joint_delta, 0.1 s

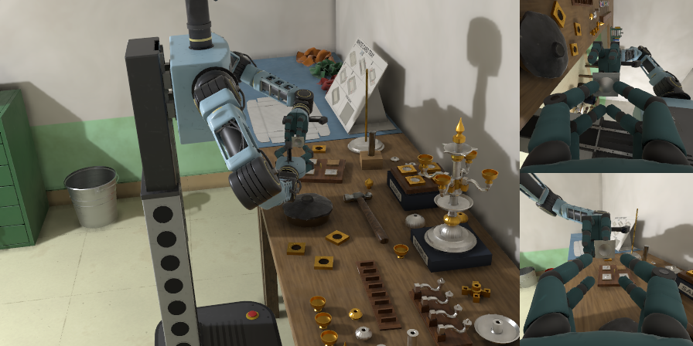R joints 24 69 -84 128 38 26 86, 296 -30 185, 34 94 0, 94 -34 0, 36, tips 19 -26 131, 19 26 131, -19 26 131, -19 -25 131. L joints 33 58 -65 113 141 -57 83, 299 35 204, -34 -93 -17, -6 -16 99, 17, tips 18 16 130, 19 -17 130, -19 -7 127, -19 7 127. Torso joints 723. Base. Camera 9 -1685 967, 9 89 -45, 99 -14 -6

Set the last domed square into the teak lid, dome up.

R593501481435438532644499t500500500i500500500m500500500r500500500 L581537479485388467595485t500492497i500512496m500501499r500498499 B500500500
